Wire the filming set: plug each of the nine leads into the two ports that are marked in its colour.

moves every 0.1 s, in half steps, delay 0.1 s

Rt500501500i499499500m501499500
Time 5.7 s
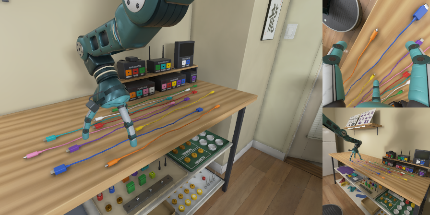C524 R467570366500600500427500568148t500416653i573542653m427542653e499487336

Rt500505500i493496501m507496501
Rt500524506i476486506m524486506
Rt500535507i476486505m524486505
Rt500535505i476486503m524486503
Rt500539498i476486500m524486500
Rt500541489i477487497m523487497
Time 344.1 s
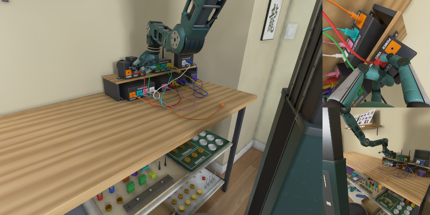C524 R473554485446565553453424545027t500530606i516509652m485508651e523509403

R484492509483516485500
R487484515466506470500
R491484517473490475500
R495494518492480492500
R497510514517484517500
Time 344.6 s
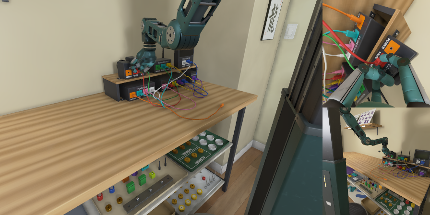C524 R472553485457576549449435556027t500530606i516509652m485509651e518504408

R494518508536496532500
R490514507529510526500
R486504507511518509500
R487496511494510494500
R491492513483498485500
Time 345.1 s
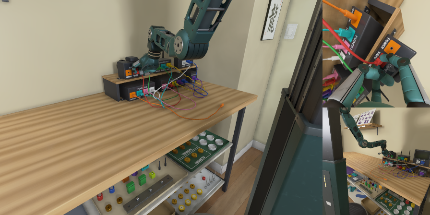C524 R472554485446560559460420544027t500529607i516509652m485508651e524511400

R493494512487494489500
hold
hold
R492498508500500500500
hold
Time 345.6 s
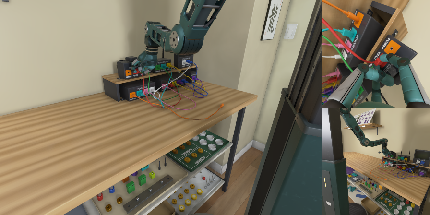C524 R472554485450568554453427550027t500530607i516509652m485509651e521508404

Ri499499498m501499498
Ri510506500m491505498
Ri511506499m491505498
Ri512507499m491505497
Ri502501501m495503502
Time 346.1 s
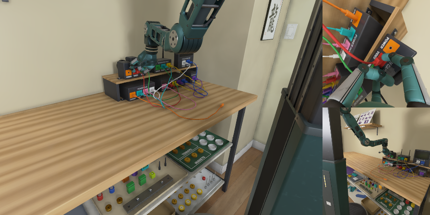C524 R471553486450568554453427550037t500530606i523513651m480512649e521507405

Ri497498502m499500504
Ri495497502m502499504
Ri496498501m503498502
hold
hold
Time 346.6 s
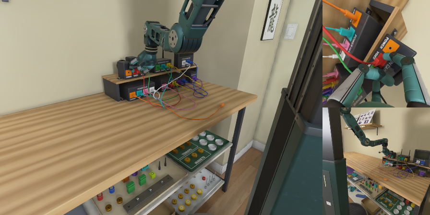C524 R471553486450568554453427550039t500530607i523514653m476514652e520507405

hold
hold
hold
R526484493504504502500
R553470485506508504500
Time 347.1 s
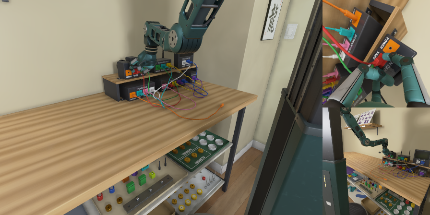C524 R471554486450568554453427550038t500530607i523513653m478513652e520507405

R587470479506518504500
R609478478506526504500
R623490479504534502500
R625500479502538502500
R623510479500542502500
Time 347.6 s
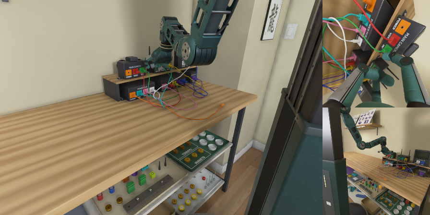C524 R495547482460564565465423553038t500530606i523513653m478513652e532516394

R621518477498544500500
R621522471498544500500
R620526467496546500500
R618530464496548500500
R616536460496550500500
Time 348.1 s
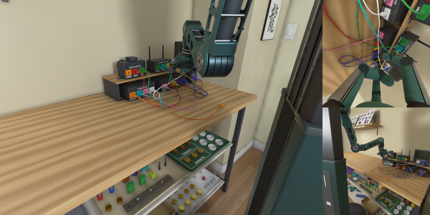C524 R528552476487565575490424564038t500530607i522513653m478513652e541521381

R610540454496548500500
R605544448494548500500
R601550442494548500500
R593556441494548500500
R581562442496544500500
